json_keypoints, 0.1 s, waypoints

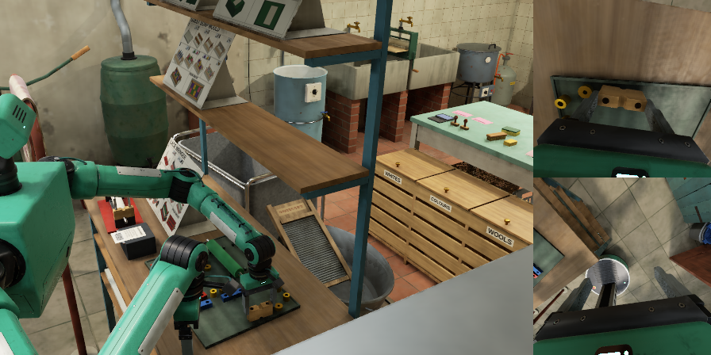R 506 -280 1185, 0 0 -100, 0 -100 0, 110. L 666 131 915, -1 0 -100, -92 -40 1, 79. Base. Camera 621 -1097 1957, 5 90 -44, 100 -5 0
{"right": {"points": [506.1, -280.4, 1305.4, 505.9, -215.3, 1185.5, 505.9, -345.3, 1185.4]}, "left": {"points": [667.0, 131.3, 1034.9, 620.9, 111.2, 915.3, 711.6, 150.6, 914.6]}, "base": [0.0, 0.0, 0.000]}

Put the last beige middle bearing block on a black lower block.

{"right": {"points": [505.8, -279.9, 1305.7, 505.7, -214.9, 1185.7, 505.7, -344.9, 1185.7]}, "left": {"points": [666.9, 133.4, 1068.9, 624.6, 114.9, 949.5, 706.6, 149.8, 948.3]}, "base": [-0.2, 0.1, 0.000]}
